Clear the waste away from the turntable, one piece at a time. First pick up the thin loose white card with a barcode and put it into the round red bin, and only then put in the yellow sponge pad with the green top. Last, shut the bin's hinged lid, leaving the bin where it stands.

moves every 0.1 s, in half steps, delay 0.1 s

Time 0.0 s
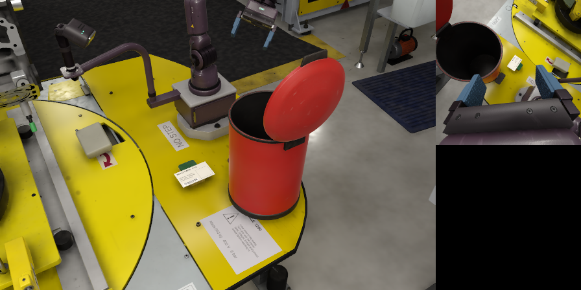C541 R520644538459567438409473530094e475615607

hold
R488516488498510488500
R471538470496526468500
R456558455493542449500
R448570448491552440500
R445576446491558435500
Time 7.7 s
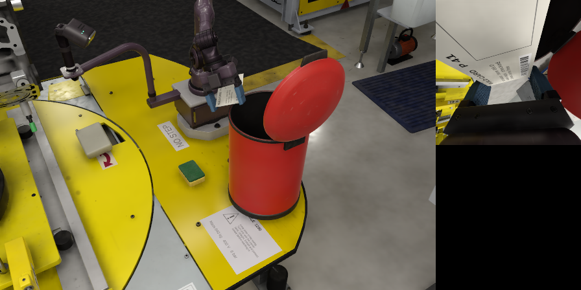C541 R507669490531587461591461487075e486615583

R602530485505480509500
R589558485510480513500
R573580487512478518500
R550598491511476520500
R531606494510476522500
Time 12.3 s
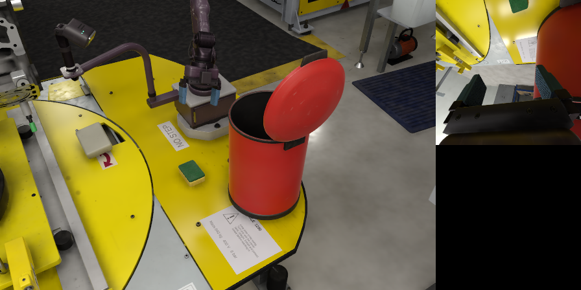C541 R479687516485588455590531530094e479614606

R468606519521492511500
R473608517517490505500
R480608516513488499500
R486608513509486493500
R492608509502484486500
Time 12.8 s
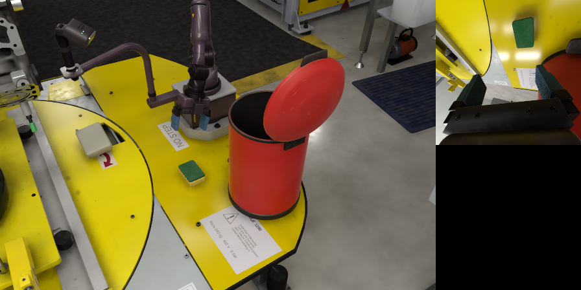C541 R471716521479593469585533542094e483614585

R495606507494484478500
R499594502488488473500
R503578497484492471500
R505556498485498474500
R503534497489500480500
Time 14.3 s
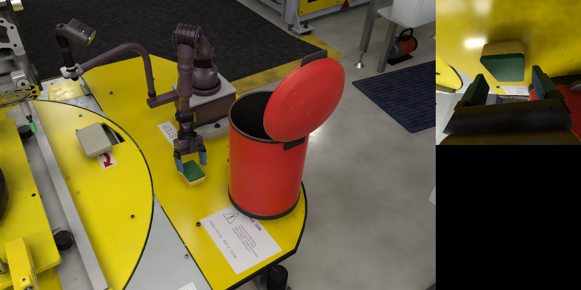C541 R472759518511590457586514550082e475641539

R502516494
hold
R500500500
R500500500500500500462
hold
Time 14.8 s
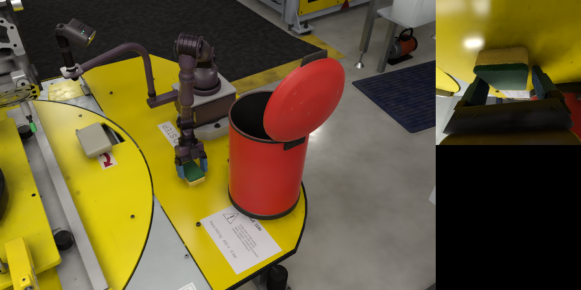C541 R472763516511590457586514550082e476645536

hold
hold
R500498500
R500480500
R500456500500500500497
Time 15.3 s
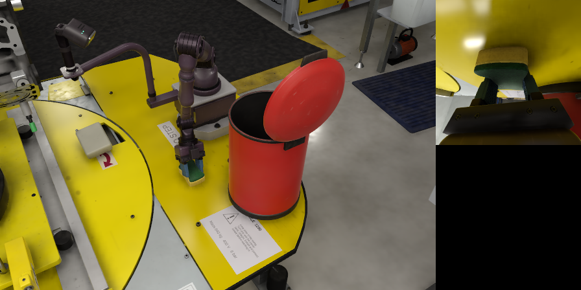C541 R472763516511590457586514550046e476645536

R500432500
R500424500
R498448499
hold
hold
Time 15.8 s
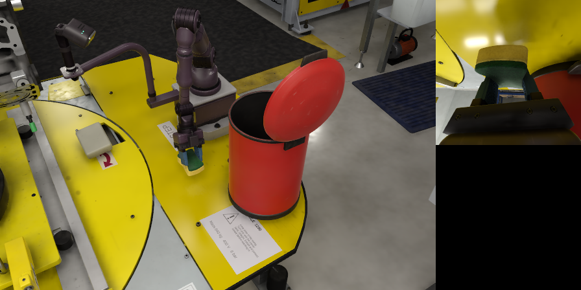C541 R472748516511589457586514550046e474631550

hold
hold
hold
R500474500507504509500
R498446499514508519500
R497420497514514523500
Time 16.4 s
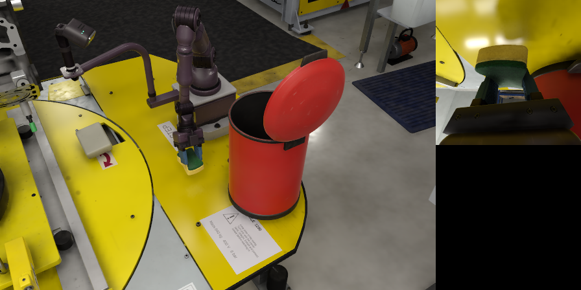C541 R472746516508591458586515549046e475629552

R496406494511518524500
R499396491507522520500
R503394488501524513500
R508392486495522507500
R513392486488522502500
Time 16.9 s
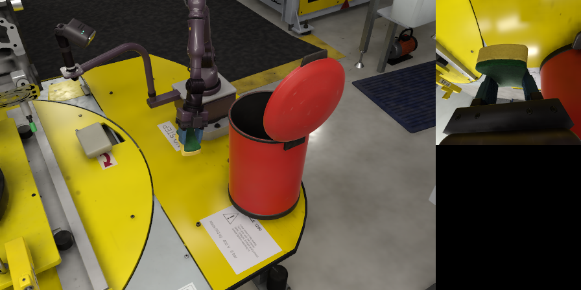C541 R472720514484593467589528535046e482616577

R515394485484520496500
R520394483481518490500
R528394479480516485500
R535398480482514481500
R546404478486510477500
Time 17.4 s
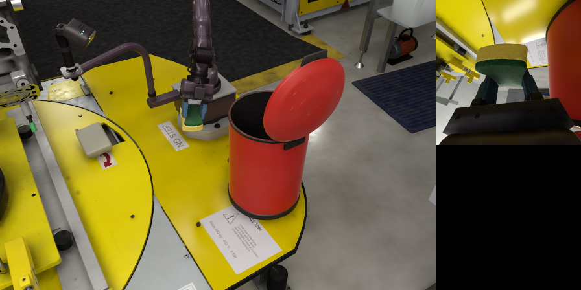C541 R477691510483589457596526515046e483614598

R558410475489504474500
R573424472492498473500
R585438469495494472500
R595458466501492472500
R602476465505490474500
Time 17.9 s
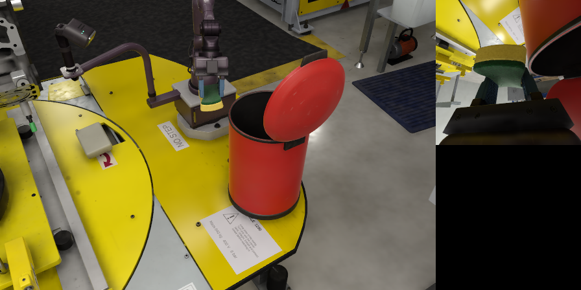C541 R494669503503586449599503511046e482614601

R604498464510490476500
R604516466518492479500
R597538467524494484500
R586558467529494488500
R571576471531494494500
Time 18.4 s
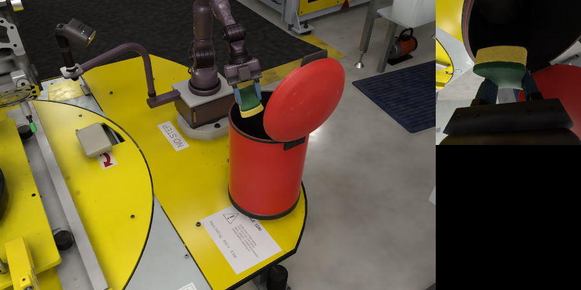C541 R521670494524589462597481516046e486615583

R555588478530492500500
R541598485528490505500
R530604491522490509500
R519608495517490511500
R512608497512486514500
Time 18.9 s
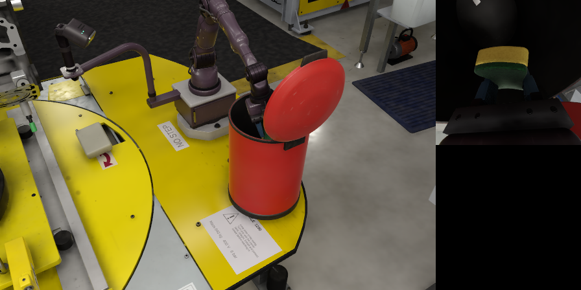C541 R536694488524596489596478518046e494625559

R507608499506484516500
R506608501502480516500
R504608502496478516500
R502608501492478514500
R503606499489480511500
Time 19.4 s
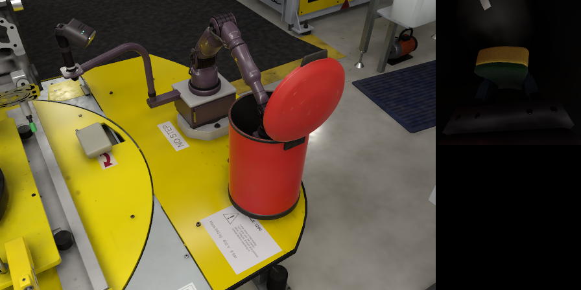C541 R538723488511599497594490533046e502636547

R505598498489484506500
R504580500490488504500
R503560499490492502533
R501532498494496499500
R500510500
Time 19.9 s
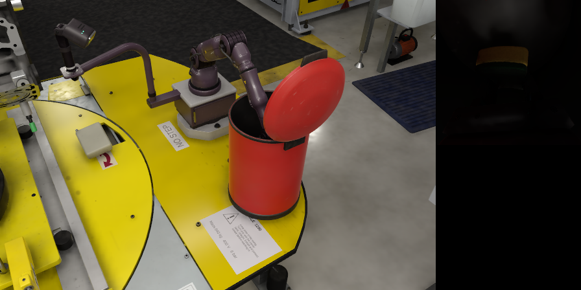C541 R539747488506599489589500546055e509647540

hold
hold
hold
R501464498503508497500
R499428497507516494500
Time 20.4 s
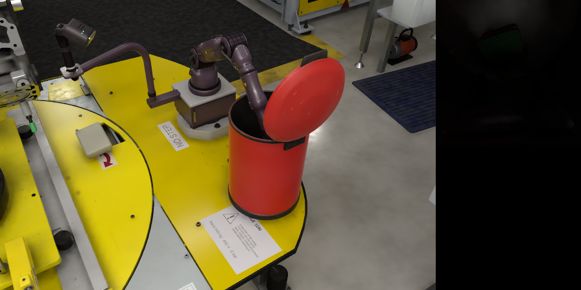C541 R539749488507599488589500546079e509647540

R498402495507522490500
R496394494505526487500
R494390493502526486500
R492390492497526486500
R492390492493524486500
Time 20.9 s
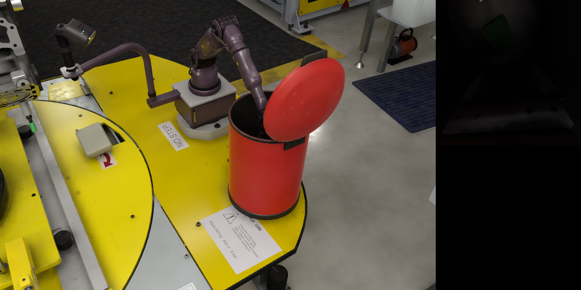C541 R538723486514598490596489527079e502635548

R492388492491524485500
R494388493487524484500
R494388493485524483500
R495388496485524485500
R497388497483526484500
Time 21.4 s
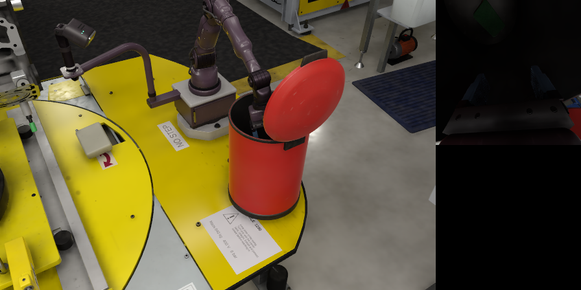C541 R536693485524594476597477507079e495624562

R501388498484526482500
R502388496486526481500
R505386498489526480500
R507388499492528479500
R508388497495530476500
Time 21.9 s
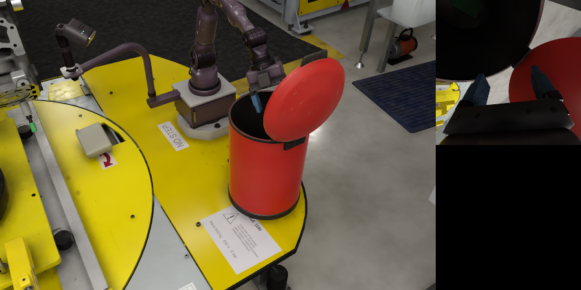C541 R536662484531585457591460488079e492618574

R511392494498528475500
R517398492496528474500
R518408488496528474500
R519420486496524472500
R520432483497522471500
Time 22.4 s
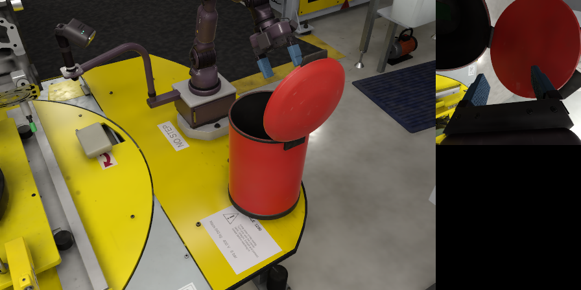C541 R540634482536575444573440467079e492617575

R522446479496520472500
R520460478497518477500
R518472477500516480500
R518480477500514480500
R519488476502514481500
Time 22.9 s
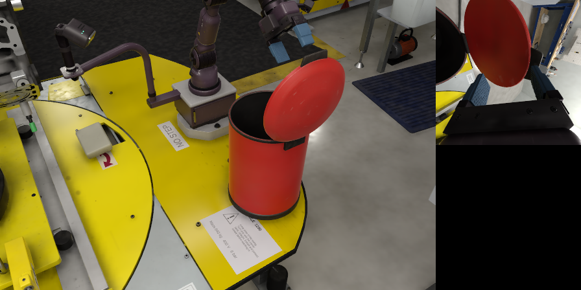C541 R545620477541565436550425456079e496620570

R521496472503514484500
R524508464505516487500
R525518461506518492500
R525526461504512495500
R520528467
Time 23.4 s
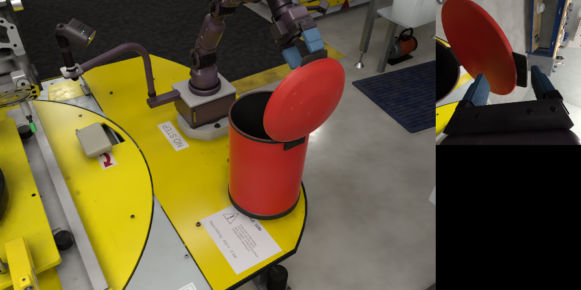C541 R551621468540562432533421448079e502626561

R510518481
R503506493
hold
hold
R490498518502500501500
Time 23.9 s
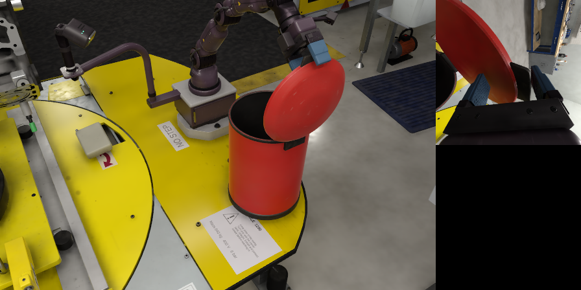C541 R554625464539562432531421447079e505629556

R481498535504500502500
R468498554506500502500
R460504568507500505497
R453510580508500506500
R448520587510500507500
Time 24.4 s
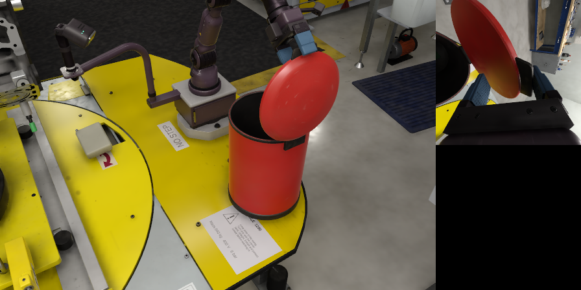C541 R546624477538565434533424444076e498620570

R447528588508500506500
R449538585507500505500
R453548580507500503500
R456558577507500503500
R460568570507500503500
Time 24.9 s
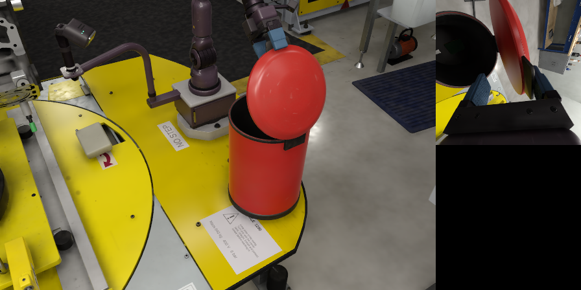C541 R533634500536570438535429439076e484614594

R463580561507500505500
R469592552507500505500
R475598544
R478594536504500502500
R481590529504500502500
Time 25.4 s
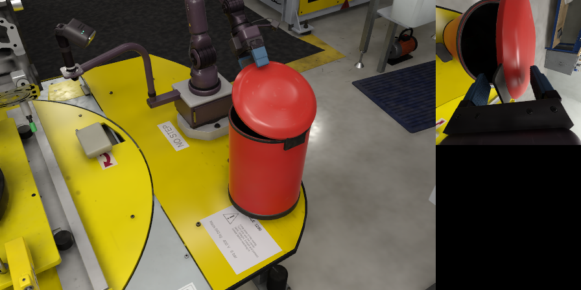C541 R524656515534573441537432437076e474615609

R486578522
R491562516
R494544508
R496530505
R498518504
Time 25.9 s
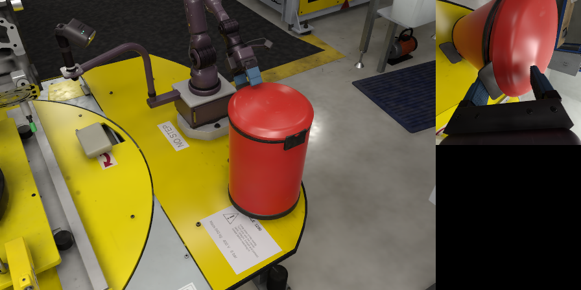C541 R521674519534574442537433436076e472616612

R499510502
R500506500
R500506500
R500506500
R500506500
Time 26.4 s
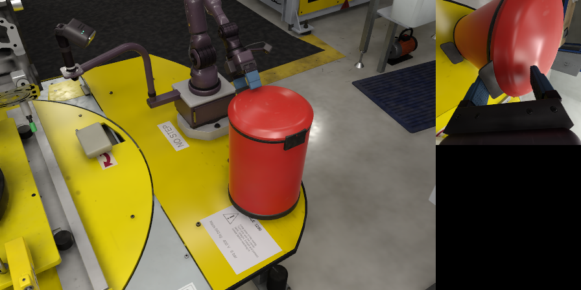C541 R521676520534574442537433436076e473616611

hold
hold
hold
R490476518502500501518
R481448533505500504500
R478430536512500507500
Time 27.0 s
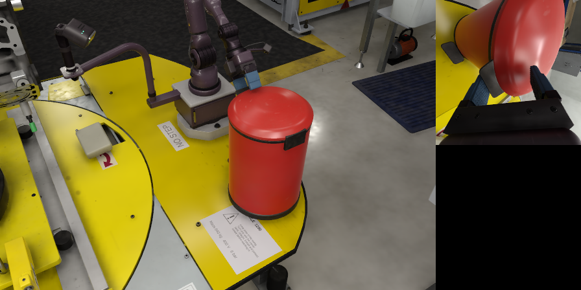C541 R520675521534574442537433436079e472616613

R480424533518500510500
R486436522519500510500
R493454512516500509500
R498478506508500506500
hold
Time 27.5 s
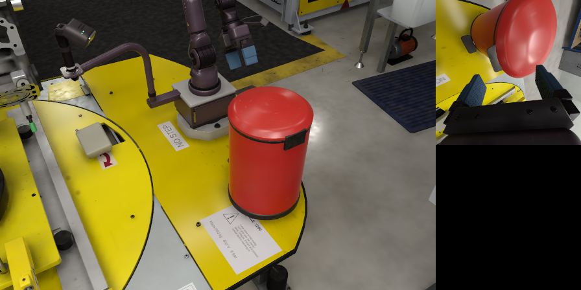C541 R516658528528584453542445427094e469618619

R500500500502500501500
hold
hold
hold
hold
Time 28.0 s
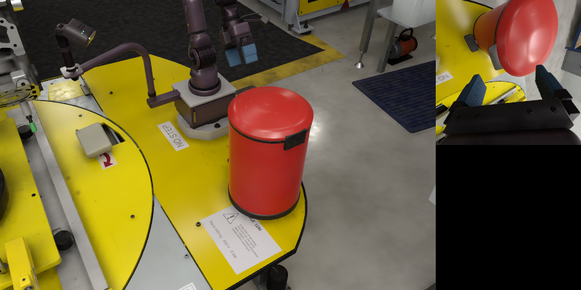C541 R516657528527585454543447427094e470618618

hold
hold
hold
hold
hold
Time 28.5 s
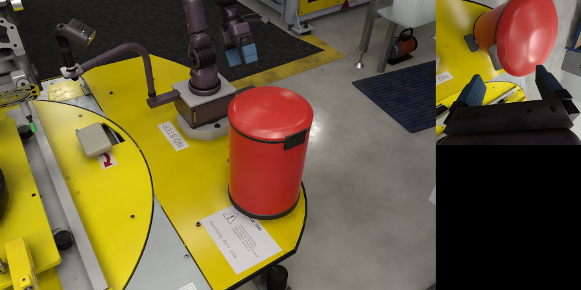C541 R516657528527585454543447427094e470618618

done
